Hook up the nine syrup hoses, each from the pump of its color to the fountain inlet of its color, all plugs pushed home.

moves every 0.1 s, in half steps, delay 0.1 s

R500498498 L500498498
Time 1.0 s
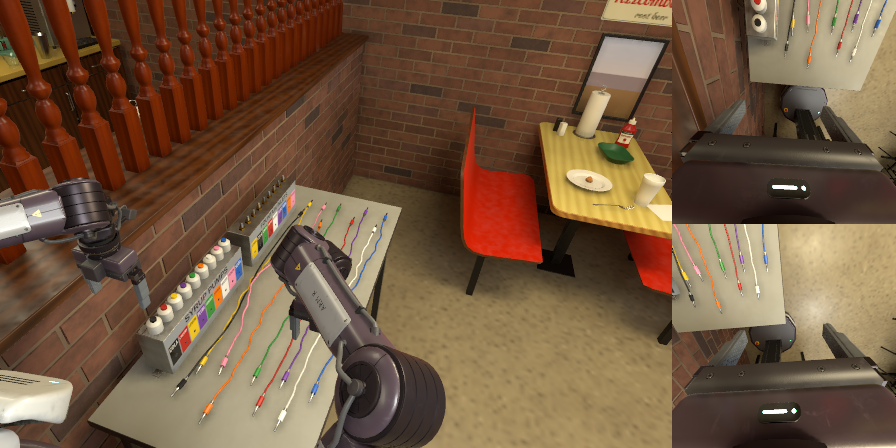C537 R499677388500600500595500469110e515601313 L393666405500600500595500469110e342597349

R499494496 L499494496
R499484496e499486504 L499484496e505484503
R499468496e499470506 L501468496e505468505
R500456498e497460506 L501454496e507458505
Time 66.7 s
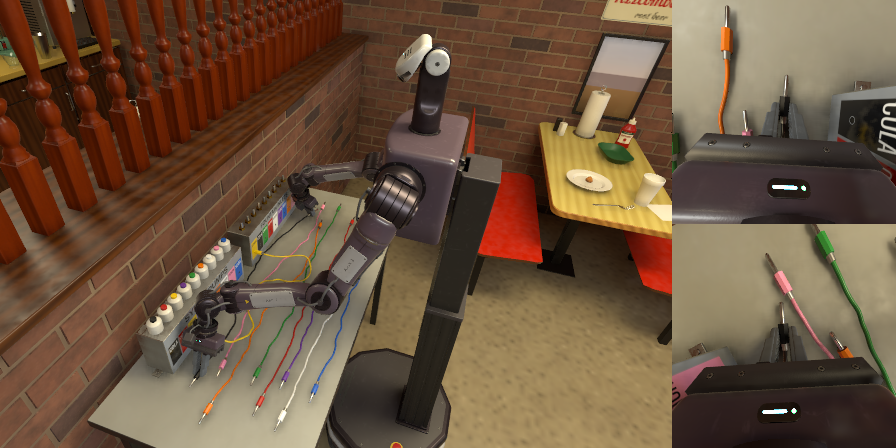C537 R483774638528591532576500435014e544686593 L411774433486591460406500533013e502696443

R503472493500488500500 L502488500500510500500
R500456486500478500500 L502480498500518500500
R496448474500468500500 L502476498500526500500
R491448461500462500500 L504474497500530500500
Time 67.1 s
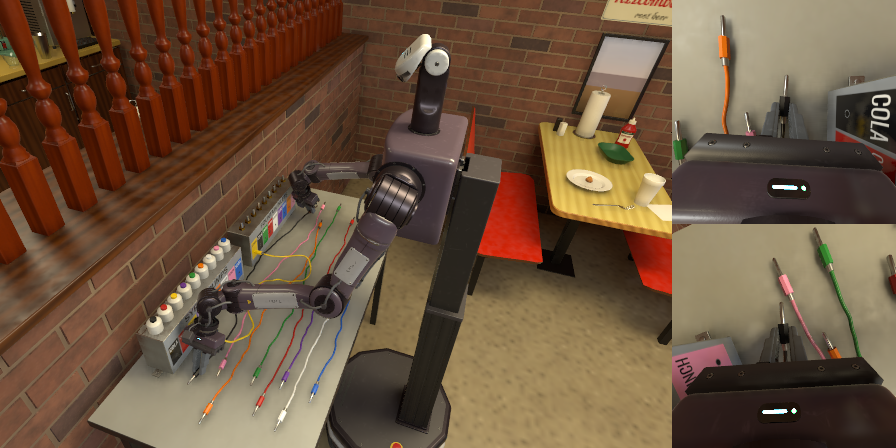C537 R483767636523591536584500445014e549688594 L410771433482591461409500542013e504697441

R490454451500462500500 L504474497500530500500
R489462443500462500500 L502474500500530500500
R486468439500462500500 L502474500500530500500
R484474438500462500500 L504474499500530500500
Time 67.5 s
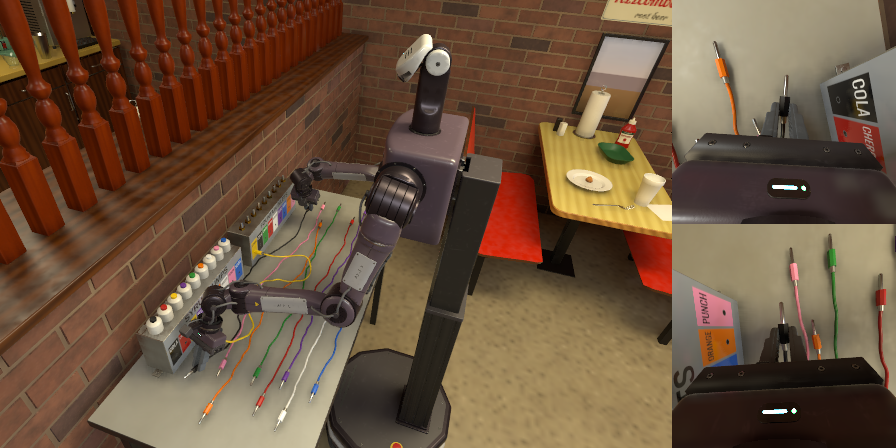C537 R480758625512590541596500472014e557692592 L411765433474591466422501562013e511699436

R485478436500462500500 L506474497500530500500
R485482434500462500500 L506472497500530500500
R483484434500462500500 L506474499502530500500
R483488434498462498500 L508476501502530500500
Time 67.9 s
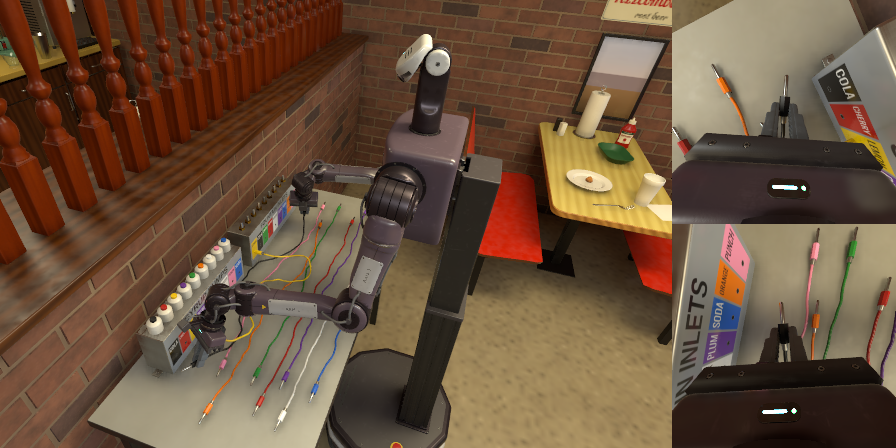C537 R476753611499590543600500501014e561695590 L412759432467591473438501579013e518701433

R483490434498462498500 L508474501500530502500
R481494434500462500500 L508474499500530502500
R481496434500462502500 L512474498500530500500
R481498434500462500500e482488513 L514478500500530500500
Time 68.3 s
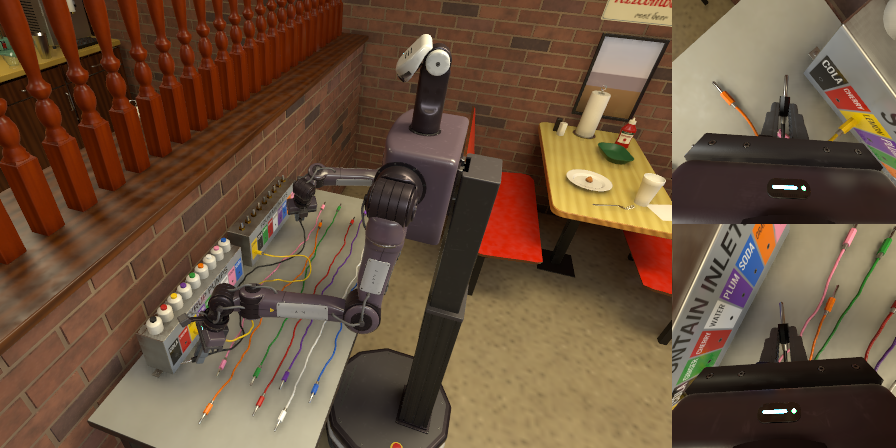C537 R471752596487590541595500531014e561695589 L413754432461591482458500591013e524702434

R481500434498462500500e478486514 L516484497500530500500
R477502435498462500500e476486514 L510500500500530500500
R477504435500462500500e474484514 L505514503500530500500
R477508435500462500500e470482515 L499522504500530500500
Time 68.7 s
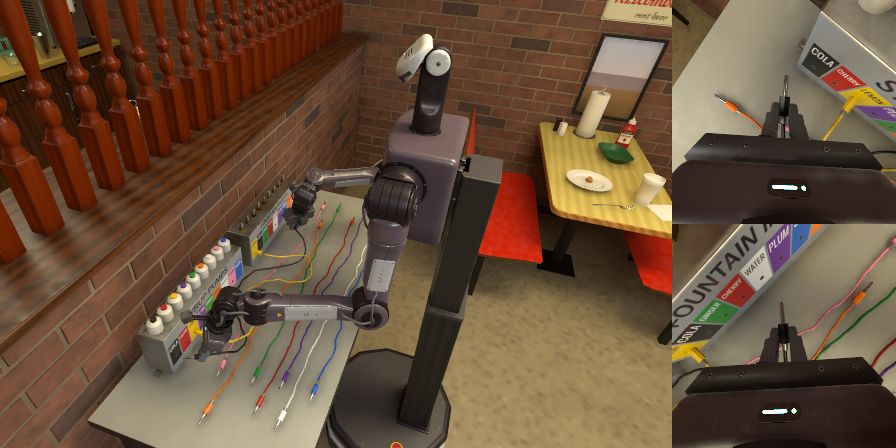C537 R466752582476590535582500557014e558692593 L415753432458591492480500598013e529704438

R475512437498462500500e468480513 L494522503500530500500
R474516439498462500500e465480510 L492522503500530500500
R470518444500462500500e463480508 L490520504500530500500
R470524452500462500500e463480506 L490518504500530500500
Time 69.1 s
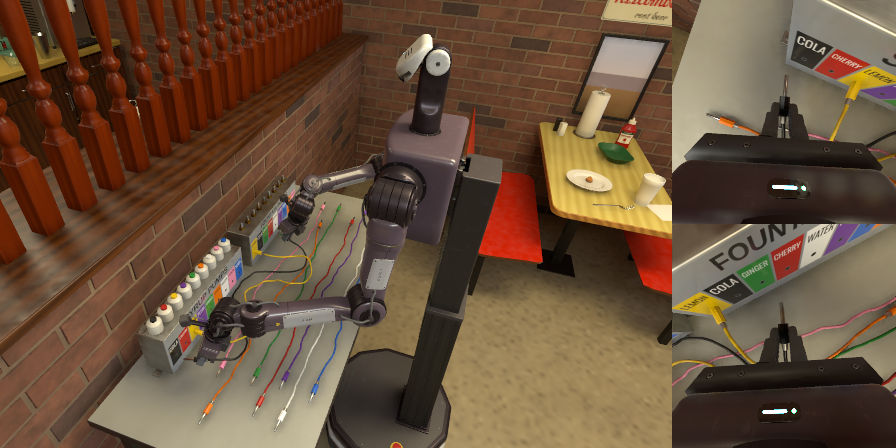C537 R460755568467591527562499578014e551688596 L414758433458591501504500600013e527704441

R469528462498462500500e465478508 L490514504500530500500
R476526480498462500500 L492512503500530500500
R485520494498464500500 L496506503500528500500
R494510501498478500500 L500502502502518500500
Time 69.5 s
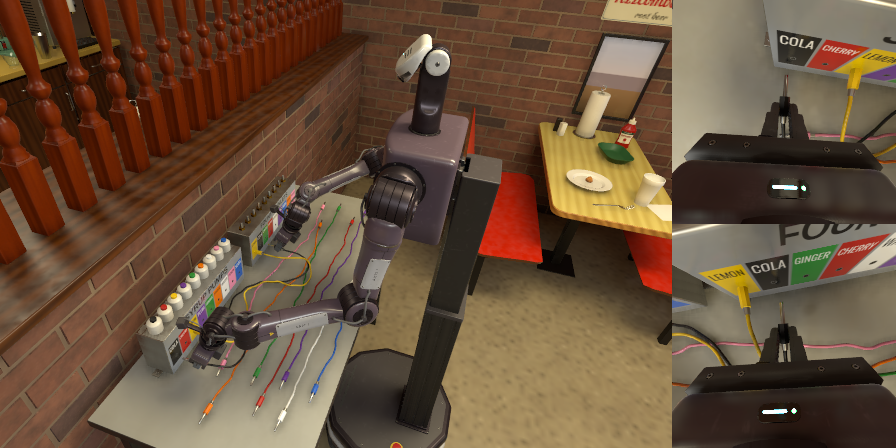C537 R454761561461591516537499593014e544683597 L411762434459591511526500596013e522703440

hold
R502498500500500502500
hold
hold
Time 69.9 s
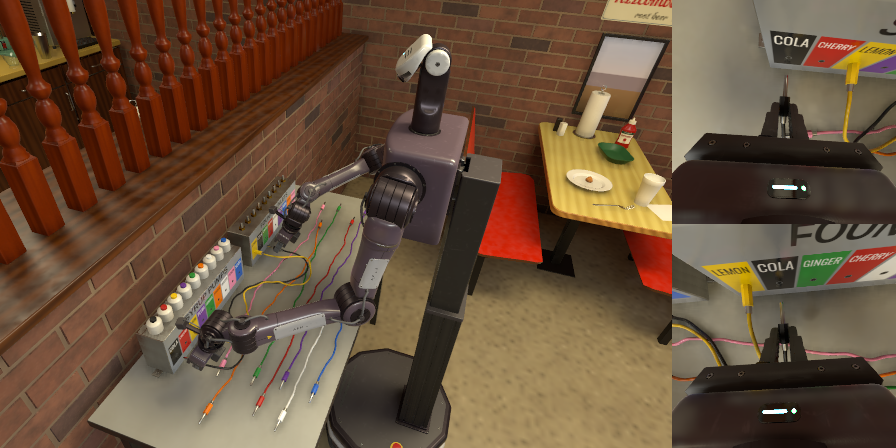C537 R453762561460590513531500595014e544682599 L411762434460591514531499595013e520702440

R485496505 L487496506498500500500
R469496511 L474496512
R469496511 L473496510
R477498508 L479498508
